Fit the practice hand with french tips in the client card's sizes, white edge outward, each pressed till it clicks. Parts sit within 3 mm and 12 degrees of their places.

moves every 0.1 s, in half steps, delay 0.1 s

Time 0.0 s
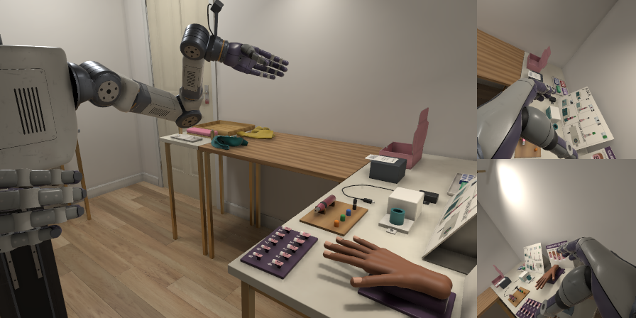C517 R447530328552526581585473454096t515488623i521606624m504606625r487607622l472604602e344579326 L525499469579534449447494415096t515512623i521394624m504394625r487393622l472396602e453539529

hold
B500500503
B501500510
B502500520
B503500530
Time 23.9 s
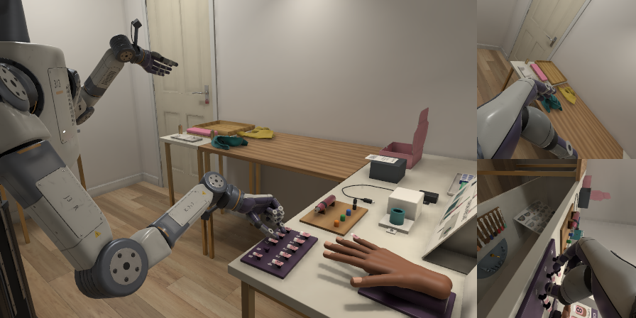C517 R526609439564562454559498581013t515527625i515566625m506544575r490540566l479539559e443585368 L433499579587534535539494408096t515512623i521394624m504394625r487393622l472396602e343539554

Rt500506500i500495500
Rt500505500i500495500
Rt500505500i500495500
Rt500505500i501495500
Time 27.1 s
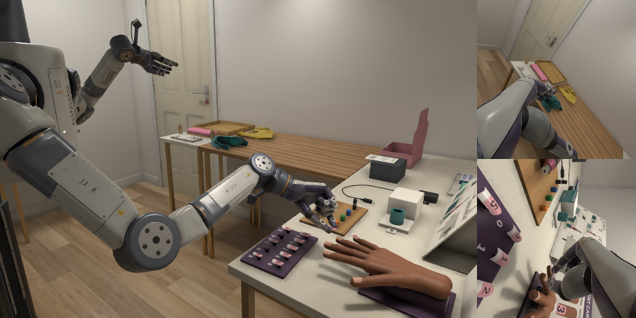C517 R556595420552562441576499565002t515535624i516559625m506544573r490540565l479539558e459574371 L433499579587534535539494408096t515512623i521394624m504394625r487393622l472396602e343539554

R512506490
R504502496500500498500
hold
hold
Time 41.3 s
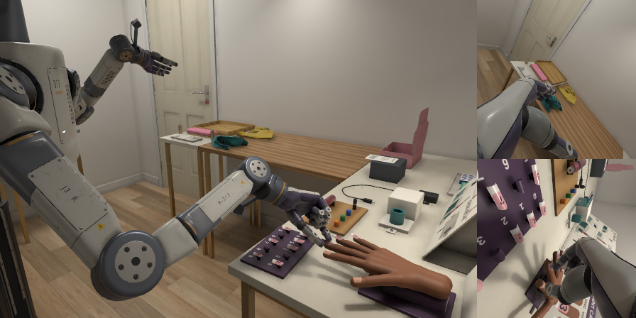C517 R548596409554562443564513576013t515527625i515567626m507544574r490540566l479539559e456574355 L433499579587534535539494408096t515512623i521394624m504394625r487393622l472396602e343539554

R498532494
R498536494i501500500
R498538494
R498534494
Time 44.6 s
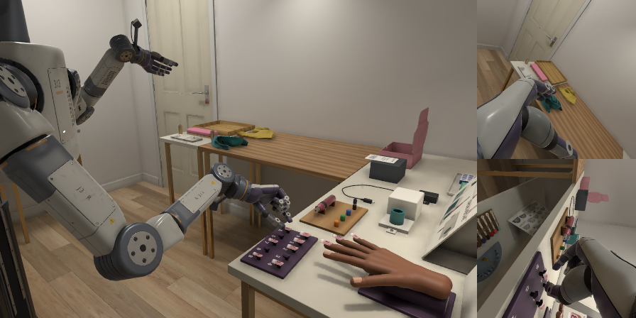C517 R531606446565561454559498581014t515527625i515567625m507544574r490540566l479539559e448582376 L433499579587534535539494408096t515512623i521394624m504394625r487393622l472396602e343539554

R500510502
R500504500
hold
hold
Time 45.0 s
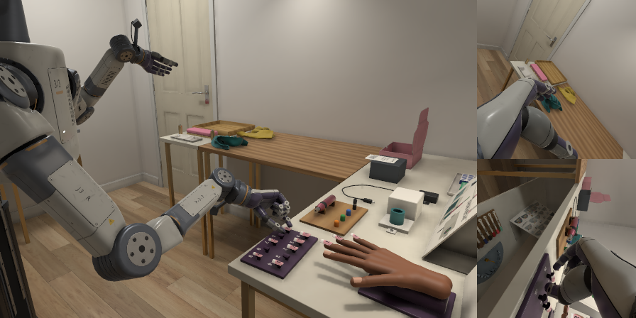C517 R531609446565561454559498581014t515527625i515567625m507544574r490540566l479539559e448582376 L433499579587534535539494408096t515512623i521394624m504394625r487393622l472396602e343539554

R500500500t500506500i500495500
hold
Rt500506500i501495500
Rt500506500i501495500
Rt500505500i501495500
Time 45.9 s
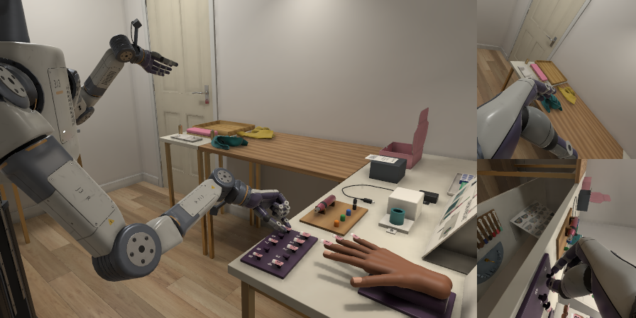C517 R531609446565561454559498581002t515535625i516559626m507544574r490540566l479539559e448582376 L433499579587534535539494408096t515512623i521394624m504394625r487393622l472396602e343539554

hold
hold
hold
hold
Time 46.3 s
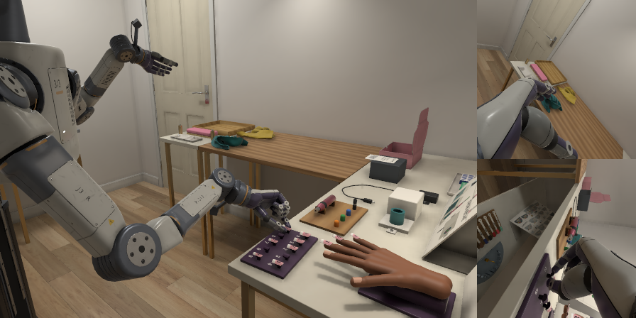C517 R531609446565561454559498581002t515535625i516560625m507544573r490541565l479539558e448582376 L433499579587534535539494408096t515512623i521394624m504394625r487393622l472396602e343539554

hold
hold
hold
hold
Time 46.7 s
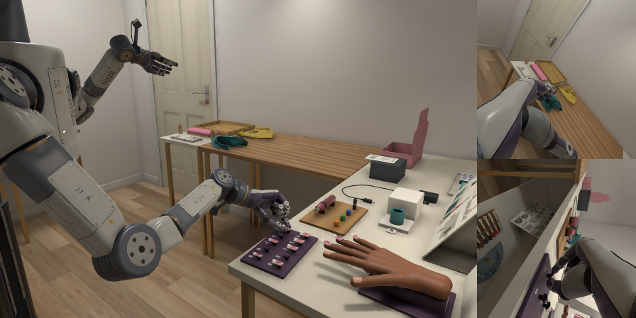C517 R531609446565561454559498581002t515535625i516560625m507544573r490541565l479539558e448582376 L433499579587534535539494408096t515512623i521394624m504394625r487393622l472396602e343539554

hold
hold
hold
R500492500
R500482498
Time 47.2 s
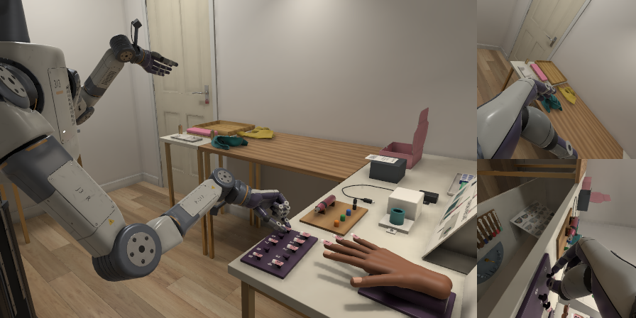C517 R531609446565561454559498581002t515535625i516560625m507544573r490541565l479539558e448582376 L433499579587534535539494408096t515512623i521394624m504394625r487393622l472396602e343539554

R502468492
R504460484
R510456464500498500500
R516458442
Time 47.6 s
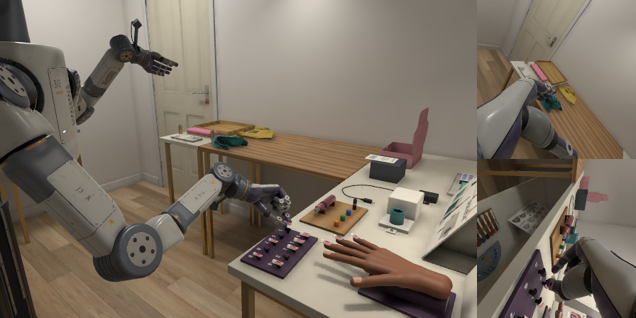C517 R532604445565561454559498581002t515535625i516560625m507544573r490541565l479539558e449582375 L433499579587534535539494408096t515512623i521394624m504394625r487393622l472396602e343539554

R522464422500496500500
R525474410500494500500
R529482404500494500500
R529488406500494500500e505478410
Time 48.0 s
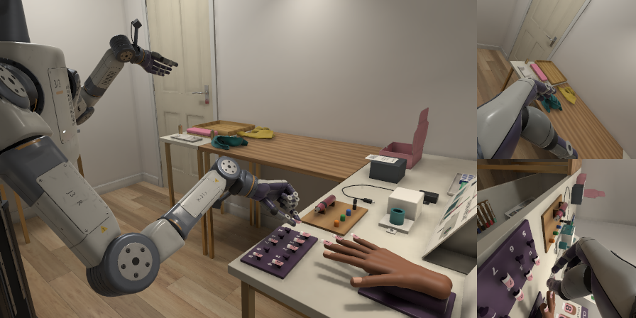C517 R536596431566561456556498582002t515535625i516560625m507544573r490541565l479539558e450580362 L433499579587534535539494408096t515512623i521394624m504394625r487393622l472396602e343539554

R528494412500494500500
R528498416500494500500
R526502430
R524502444
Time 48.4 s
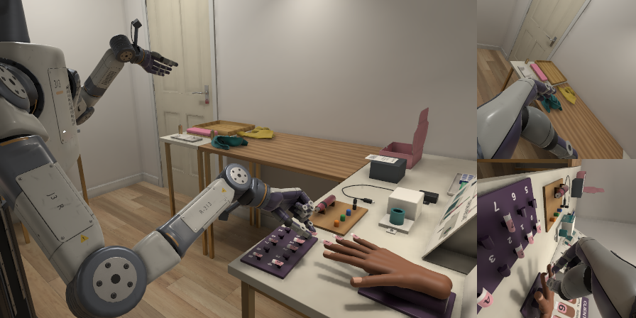C517 R542595413568561459553498585002t515535625i516560625m507544573r490541565l479539558e451576345 L433499579587534535539494408096t515512623i521394624m504394625r487393622l472396602e343539554

R520506462
R514506474
R508504488
hold
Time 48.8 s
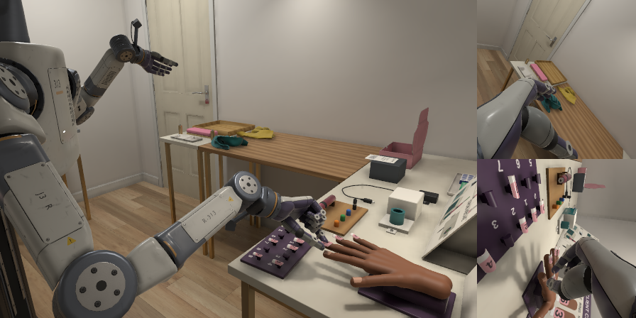C517 R546596404568561459552498585002t515535625i516560625m507544573r490541565l479539558e450573339 L433499579587534535539494408096t515512623i521394624m504394625r487393622l472396602e343539554

hold
hold
R500510500
R500520500
R500522500
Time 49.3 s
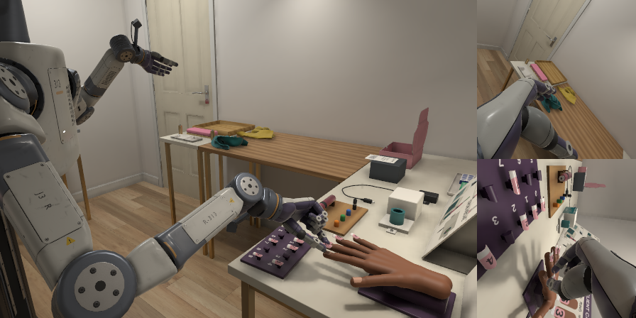C517 R546596403568561459553498585002t515535625i516560625m507544573r490541565l479539558e450573338 L433499579587534535539494408096t515512623i521394624m504394625r487393622l472396602e343539554

R500514500
hold
hold
hold
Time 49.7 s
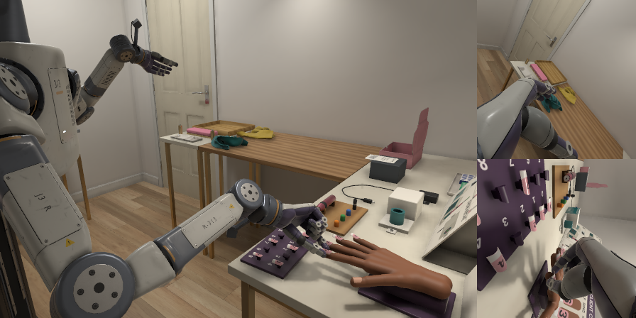C517 R546599403568561459553498585002t515535625i516560625m507544573r490541565l479539558e449574339 L433499579587534535539494408096t515512623i521394624m504394625r487393622l472396602e343539554

R500502500t500501500i500499500
Rt501500500i500499500
Rt500498500i500502500
Rt500496500i500504500
Rt500495500i500505500
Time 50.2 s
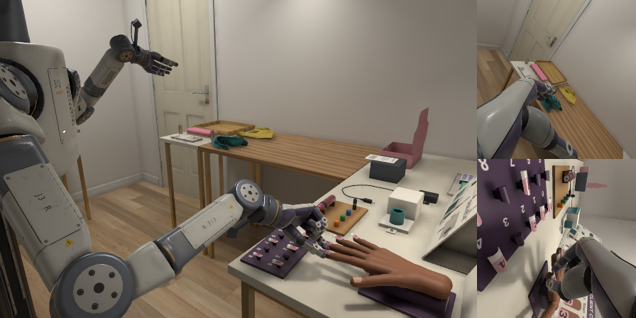C517 R546600403568561459553498585004t515533625i516561625m507544573r490541565l479539558e449574339 L433499579587534535539494408096t515512623i521394624m504394625r487393622l472396602e343539554

Rt500496500
Ri499502500m500500501r500500501l500500501
hold
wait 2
R500494502
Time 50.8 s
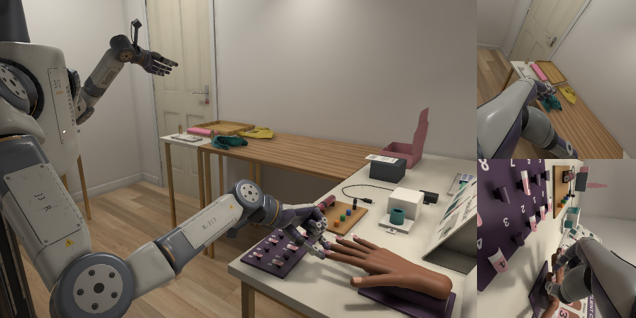C517 R546600403568561459553498585011t515529625i515565626m507544574r490541566l478539559e449574339 L433499579587534535539494408096t515512623i521394624m504394625r487393622l472396602e343539554

R500486502
R500480496496498502500
R498480488486498508500
R496484482482500512500
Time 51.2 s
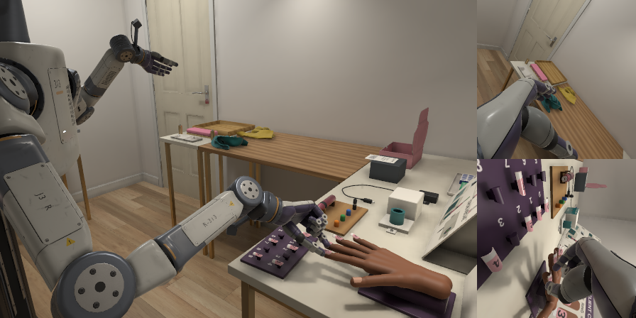C517 R546597403568561459552499585011t515529625i515565626m507544574r490541566l478539559e450573339 L433499579587534535539494408096t515512623i521394624m504394625r487393622l472396602e343539554

R496492480482500512500
R496500484486500508500
R498500490
R500500496498500502500
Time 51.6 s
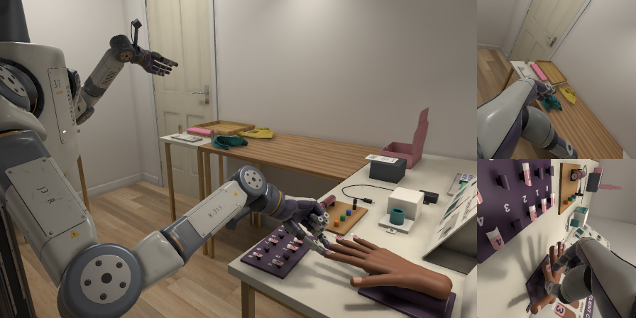C517 R545595399564560452551513585011t515529625i515565626m507544574r490541566l478539559e453570337 L433499579587534535539494408096t515512623i521394624m504394625r487393622l472396602e343539554

hold
hold
R500504500
R500506500
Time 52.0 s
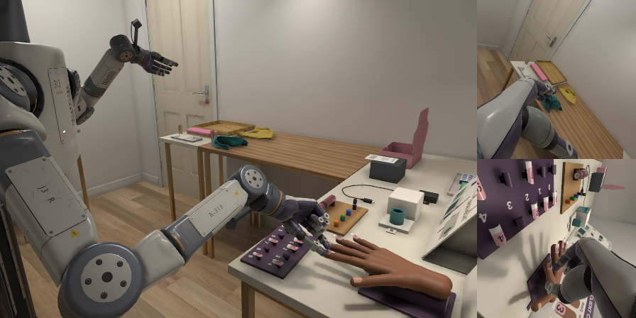C517 R545595399564560452551514585011t515529625i515565626m507544574r490541566l478539559e454569337 L433499579587534535539494408096t515512623i521394624m504394625r487393622l472396602e343539554

R500510500
R500512500
R500518498
R498526496
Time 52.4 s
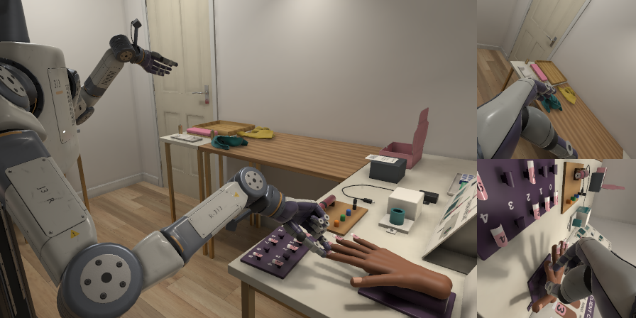C517 R545596399564560452551514585010t515529625i515564625m507544574r490541566l478539559e453570337 L433499579587534535539494408096t515512623i521394624m504394625r487393622l472396602e343539554

R498532496i500501500
R498536494
hold
Ri500502501
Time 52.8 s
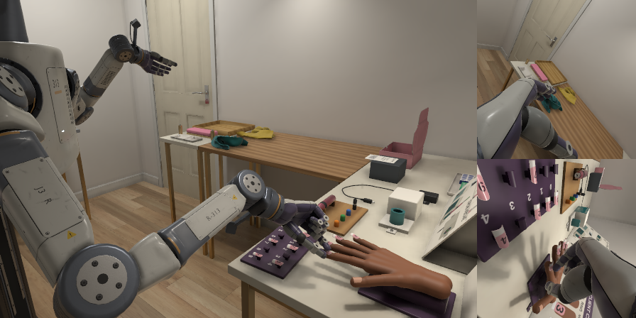C517 R545597399566559452551512585010t515529625i515564625m507544574r490541566l478539559e452570337 L433499579587534535539494408096t515512623i521394624m504394625r487393622l472396602e343539554

R498526496
R498516498
R500508498
R500500500
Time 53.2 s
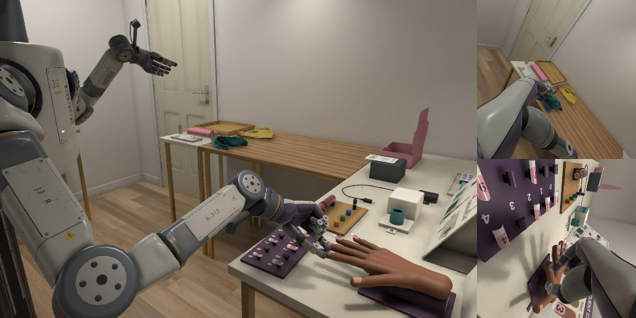C517 R545597399565559452552512585011t515529625i515565625m507544574r490541566l478539559e452571337 L433500579587534535539494408096t515512623i521394624m504394625r487393622l472396602e343539554

R500496500
R500492500
hold
hold
